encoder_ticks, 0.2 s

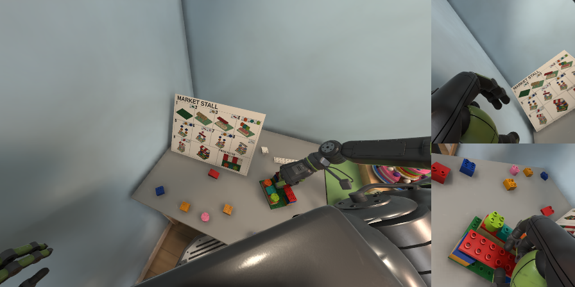R joints 19 99 -67 111 137 -41 -108, 229 -382 52, 0 1 -100, 13 99 1, 16, tips 17 25 107, 17 67 108, 6 45 63, -10 43 56, -22 41 51. L joints 54 133 -110 135 23 58 29, 198 302 271, 55 -54 -64, -45 46 -77, 42, tips 15 -18 124, 24 -76 126, 6 -75 125, -10 -40 66, -21 -39 59. Torso joints 413. Base. Head -19 51. Camera 91 -25 637, 60 -21 -77, -32 -95 0
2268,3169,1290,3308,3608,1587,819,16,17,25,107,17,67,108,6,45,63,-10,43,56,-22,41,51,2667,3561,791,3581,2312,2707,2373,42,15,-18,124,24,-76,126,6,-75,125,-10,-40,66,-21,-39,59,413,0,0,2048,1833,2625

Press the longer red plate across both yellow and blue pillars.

2269,3170,1291,3310,3606,1587,821,1,17,29,105,18,61,105,6,44,63,-10,43,56,-21,41,51,2667,3561,791,3580,2312,2707,2373,43,15,-18,124,24,-76,126,6,-75,125,-10,-40,66,-21,-39,58,413,0,0,2048,1833,2625
